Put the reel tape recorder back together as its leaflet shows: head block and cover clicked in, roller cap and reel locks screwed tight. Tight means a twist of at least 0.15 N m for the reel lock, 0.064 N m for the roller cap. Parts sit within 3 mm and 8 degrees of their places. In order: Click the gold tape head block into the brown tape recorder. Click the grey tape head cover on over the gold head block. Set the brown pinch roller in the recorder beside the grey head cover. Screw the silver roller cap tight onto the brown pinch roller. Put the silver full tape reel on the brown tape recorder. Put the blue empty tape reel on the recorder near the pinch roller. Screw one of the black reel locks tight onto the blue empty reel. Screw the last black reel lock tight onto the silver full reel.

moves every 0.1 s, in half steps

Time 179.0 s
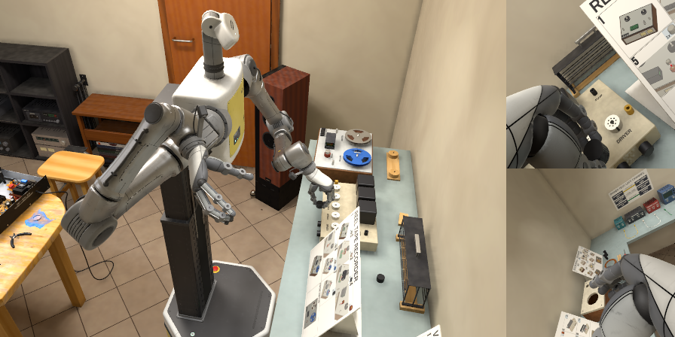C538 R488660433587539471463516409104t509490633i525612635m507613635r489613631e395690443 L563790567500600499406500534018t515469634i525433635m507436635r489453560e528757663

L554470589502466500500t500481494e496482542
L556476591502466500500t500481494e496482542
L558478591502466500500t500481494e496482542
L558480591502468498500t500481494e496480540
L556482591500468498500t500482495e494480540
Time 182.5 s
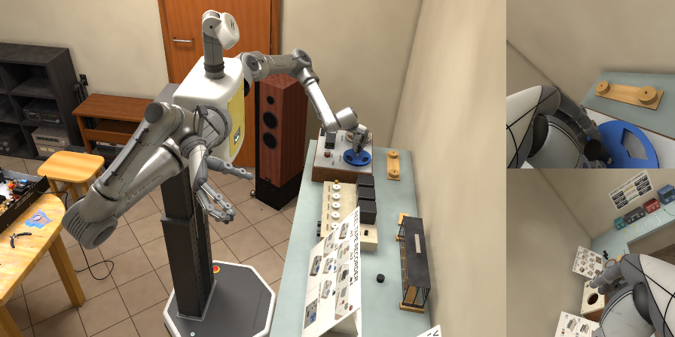C538 R488659433587539471463516409104t509490633i525612635m507613635r489613631e394690443 L618784653500600500428500431018t515469634i526433635m507436635r489453560e549700700

Lt498482495e539432484
Lt498481494i498510497e537432482
Lt498481494e537436476
Lt498481494e535434474
Lt498485495i499509497m500506497e538440466
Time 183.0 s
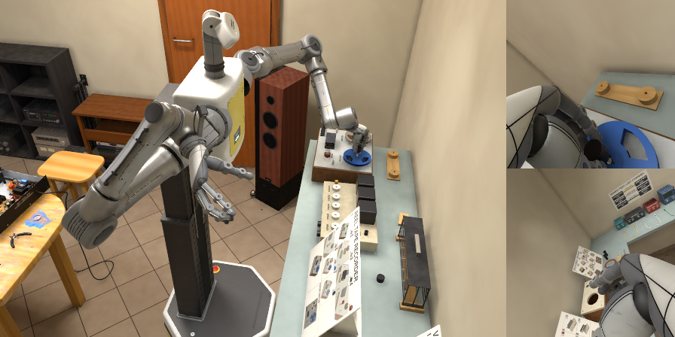C538 R488659433587539471463516409104t509490633i525612635m507613635r489613631e394690443 L618784653500600500428500431018t515469634i526433635m507436635r489453560e559682695

L496498502t498483495i498510497e527458473
Lt498482495i498511497m500507497
Lt498485496i498509497m500506498
Lt497488497i499508498m500504499
Lt497487497
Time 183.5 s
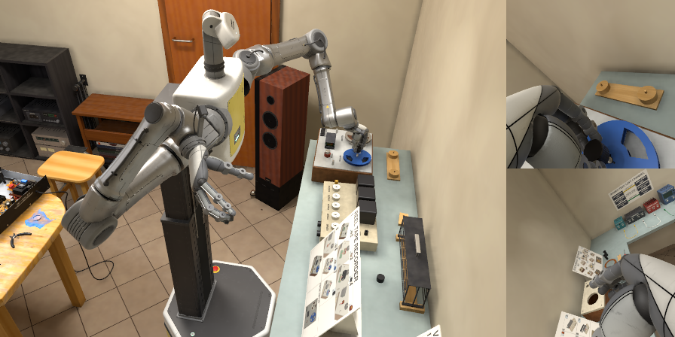C538 R488659433587539471463516409104t509490633i525612635m507613635r489613631e394690443 L618784653500600500428500431019t515469634i526433635m507436635r489453560e562676692

L500500500t497487497i499507498
L500506500t497487497
L500512500t497487496
L500518500t497487496
L500518500t497487496
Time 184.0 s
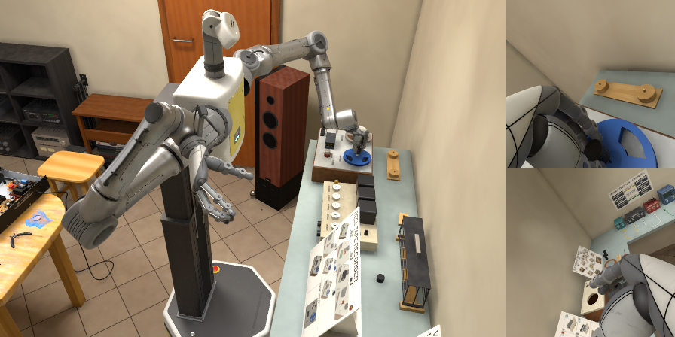C538 R488659433587539471463516409104t509490633i525612635m507613635r489613631e394690443 L618786653500600500428500431019t515469634i526433635m507435635r489453560e563678692

L498516500t497487496
L498510500t497488496
L498506500t497488497m499505498
Lt497488497
Lt497488497
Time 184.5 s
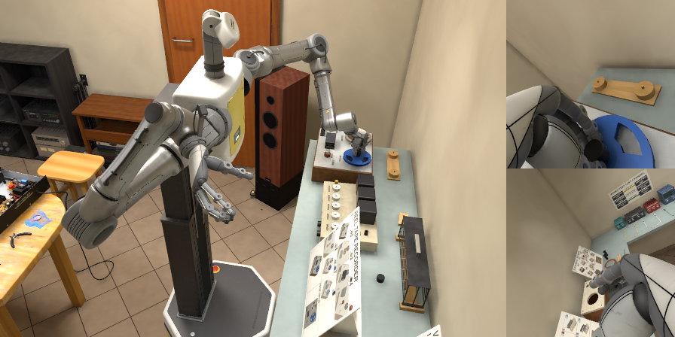C538 R488659433587539471463516409104t509490633i525612635m507613635r489613631e394690443 L619789653500600500428500431019t515469634i526433635m506436635r489453560e563681691

Lt497487497
Lt497487497
L498504502t497487497
L498508502t497487497i498508497
Lt497487496
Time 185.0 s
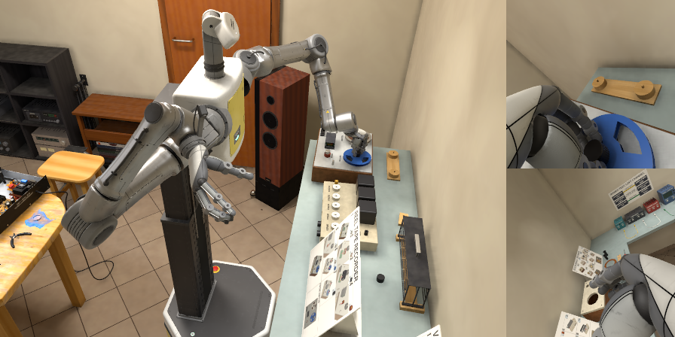C538 R488659433587539471463516409104t509490633i525612635m507613635r489613631e394690443 L618790653500600500428500431019t515469634i526433635m506436635r489453560e563681691

L498502500500508500500t497486496
L500502500500544500500t497484495i499509497m500506497e485490519
L502500500500582500500t497482495i499510497
L500500500498600500500t498481494m500506497e462480544
L502500500498606500500t498480494
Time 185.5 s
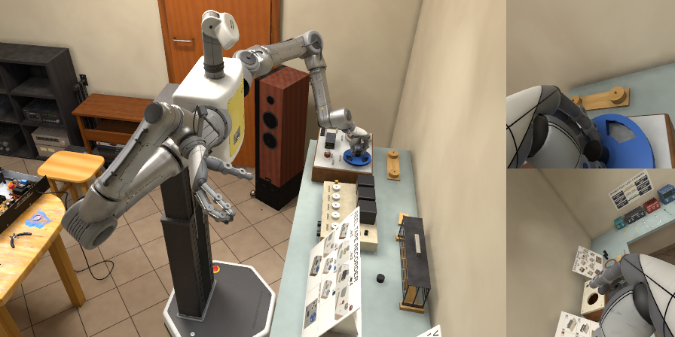C538 R488659433587539471463516409104t509490633i525612635m507613635r489613631e395690443 L619790653500600501407500464018t515470634i526434635m506436635r489453560e558678697

L502500498498606500500t497480494
L500500498498608498500t498480494
L500500498498608500500t497480494m500505498
L500500500500608500500t497480494
L500500502500606500500t497480494
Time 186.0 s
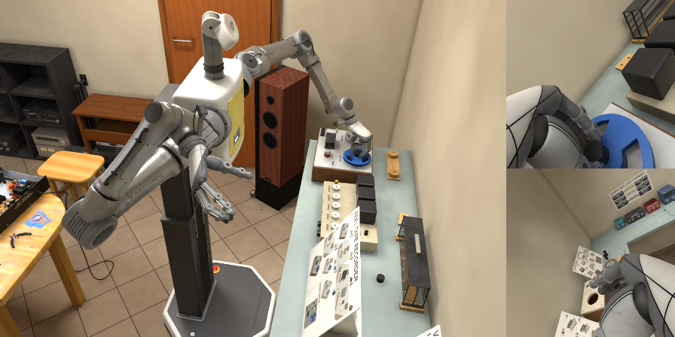C538 R488659434587539471463516409104t509490633i525612635m507613635r489613631e395690442 L619791652500600501418499557018t515470634i526435635m506437634r489453560e548683705

L500500502498606500500t497480494
L500500502498606500500t497480494
L500500502498604500500t497480494
L500500500500604500500t497481495
L500500500500606500500t497482494i498511496
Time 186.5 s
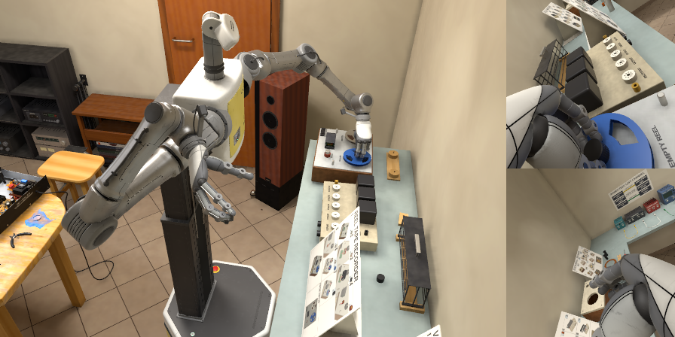C538 R488659433587539471463516409104t509490633i525612635m507613635r489613631e395690442 L619791652501600500509500600018t515469634i526433635m507436635r489453560e556696696

L500500500502606502500t497482494
L500500500502606502500t497483494
L500500500502606500500t497483495m500507497
L500500500502606500500t496483495
L500500502502608500500t496483495
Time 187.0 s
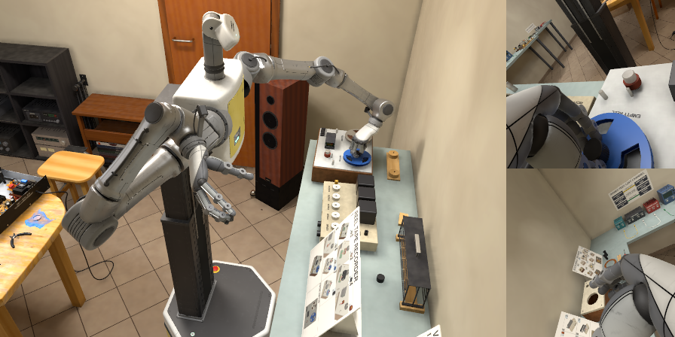C538 R488659433587539471463516409104t509490633i525612635m507613635r489613631e395690442 L619791652500600499587500550018t516468633i526433635m507435635r489453560e571700674

L500500502502606500500t496483495
L500500502502606500500t496483495e529466445
L500500502502608500500t496484495
L500498502502608500500t496484495
L500498502500606498500t496484495
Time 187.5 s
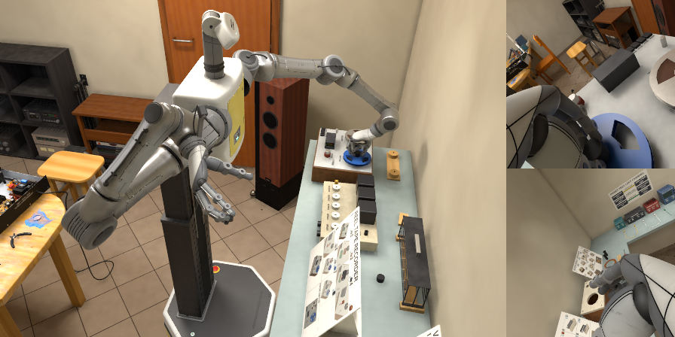C538 R488659433587539471463516409104t509490633i525612635m507613635r489613631e394690443 L618791652500600500594500465018t516468634i526433635m507435635r489453560e578691663

L502500502500606500500t496484495
L502500502500606500500t496484495
L502498502500606500500t496484495
L502498502500606498500t496483495
L502498502500606498500t496483495
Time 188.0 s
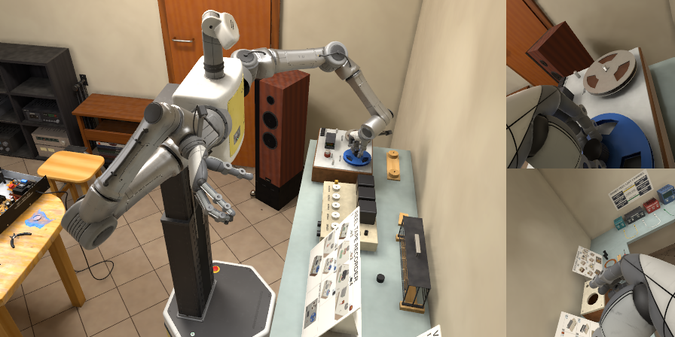C538 R488659433587539471463516409104t509490633i525612635m507613635r489613631e394690443 L618791652500600500516500401018t516468634i526433635m507435635r489453560e579678665

L502498502500606500500t496483495
L502498502500606500500t496483495e491456522
L502498500500606500500t496483495e480468543
L502498500498606500500t496482495m500506498
L502498500498598500500t496482495
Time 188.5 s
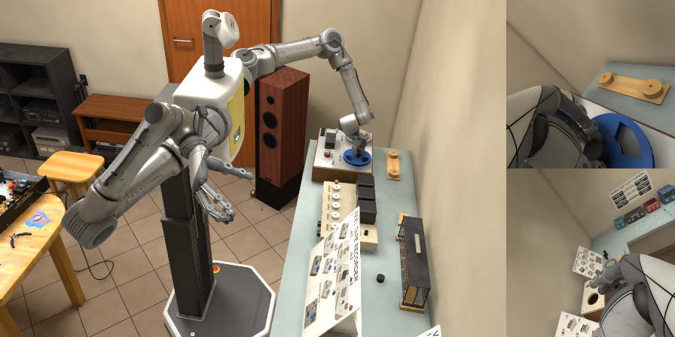C538 R488659433587539471463516409104t509490633i525612635m507613635r489613631e394690443 L619791653499600500428500431018t515469634i526434635m507436635r489453560e575668674

L500498500500562498500t496481495
L498498498500524498500t496481494
Lt496481494
Lt496481494
Lt497486496i498508497m500505498
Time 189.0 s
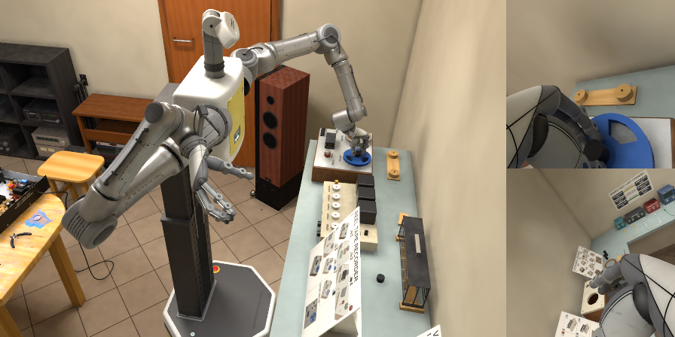C538 R488659433587539471463516409104t509490633i525612635m507613635r489613631e394690443 L619791653500600500411500455018t515469634i526434635m507436635r489453560e572666678

L500498498t499495499i499503499m500502499
L500498496t500501500i500499500m500499500
hold
Li500499500m500499500
Lt500501500i500499500m500499500
L498498498500492500500t500502500i500497500m500497500
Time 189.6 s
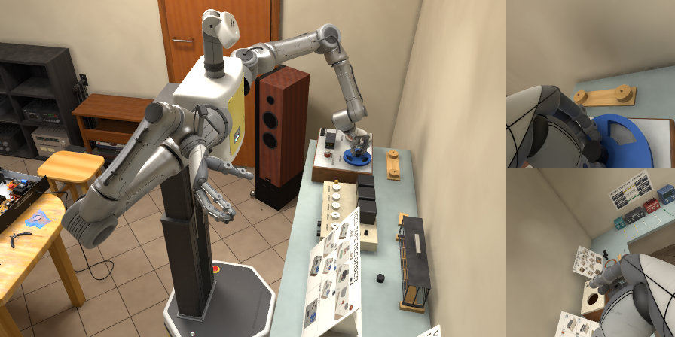C538 R488659433587539471463516409104t509490633i525612635m507613635r489613631e394690443 L619791652500600500411500455023t515472634i526432635m507434635r489453560e572666678

L498498498500456500500t499506499i500494500m500491499r500501503
L498500500500416500500t499505499i500494500m500489499r500503506
L500500502500396500500t500502500m500493500r500503507
L498500502500392500500t500498501m500498501r500502507e522538457
L496500502500390502500m500501501
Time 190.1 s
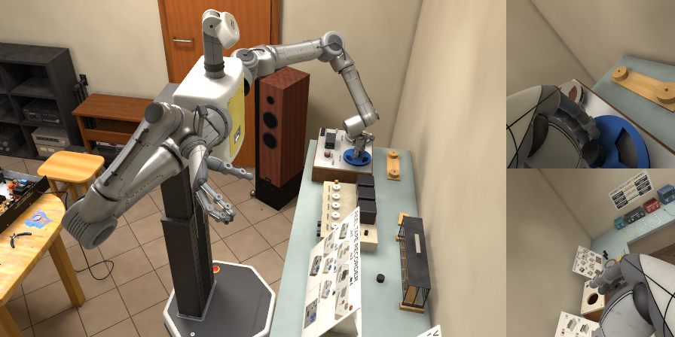C538 R488659433587539471463516409104t509490633i525612635m507613635r489613631e394690443 L619791652501600500452500413036t514476634i526425635m507423635r489456567e577672670

L496498502500392502500r500500503
L496498502500392502500
L496500502500392500500
L498500502500394500500
L498500502500394502500
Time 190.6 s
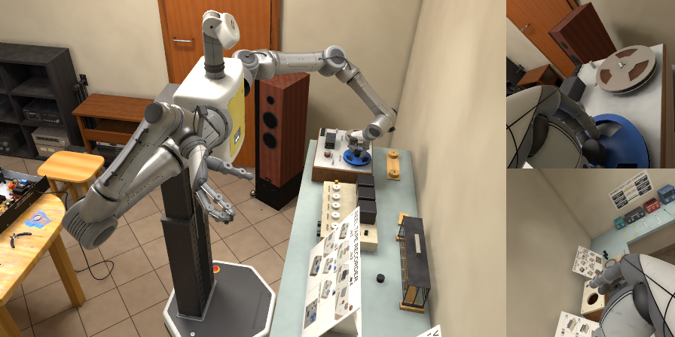C538 R488659433587539471463516409104t509490633i525612635m507613635r489613631e394690443 L619790652500600500555500417034t514474635i526425635m507424636r489456571e578685664

L498500502500394500500
L498500502500394500500
L498498504498394500500
L496500504498396500500
L496500504500396498500
